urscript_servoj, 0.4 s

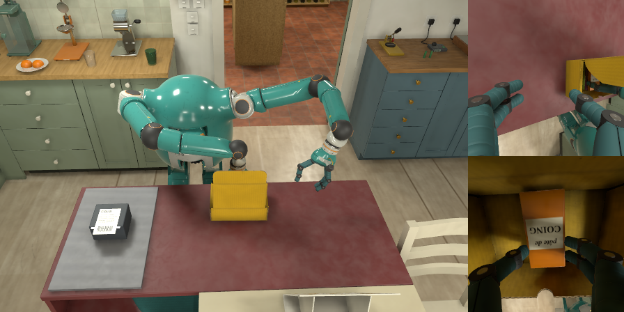R joints 123 6 -84 71 -78 80 0, 395 202 43, 3 1 -100, -2 -100 -1, 50, tips 0 -33 145, 12 33 146, -12 34 146. L joints 46 112 -29 90 -45 79 -94, 433 460 153, 15 -40 -90, -10 -91 39, 68, tips 0 43 145, 12 -42 147, -12 -41 147. Torso joints 437. Base. Camera 1412 144 1113, -76 3 -64, 4 100 0
servoj([2.1440, 0.1050, -1.4732, 1.2354, -1.3697, 1.3972, 0.0064]) # right
rq_move(155) # right
set_thumb([0.000, -0.033, 0.145]) # right
set_index([0.012, 0.033, 0.146]) # right
set_middle([-0.012, 0.034, 0.146]) # right
servoj([0.7946, 1.9635, -0.5069, 1.5728, -0.7865, 1.3714, -1.6457]) # left
rq_move(118) # left
set_thumb([0.000, 0.043, 0.145]) # left
set_index([0.012, -0.042, 0.147]) # left
set_middle([-0.012, -0.041, 0.147]) # left
set_torso([0.437])
set_base([0.000, 0.000, 0.0000])

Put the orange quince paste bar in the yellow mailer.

servoj([2.1490, 0.1089, -1.4686, 1.2386, -1.3662, 1.4004, 0.0071]) # right
rq_move(158) # right
set_thumb([0.000, -0.034, 0.145]) # right
set_index([0.012, 0.034, 0.146]) # right
set_middle([-0.012, 0.035, 0.146]) # right
servoj([0.7760, 1.9859, -0.5274, 1.6351, -0.7693, 1.3056, -1.6367]) # left
rq_move(53) # left
set_thumb([0.000, 0.061, 0.146]) # left
set_index([0.012, -0.060, 0.147]) # left
set_middle([-0.012, -0.060, 0.147]) # left
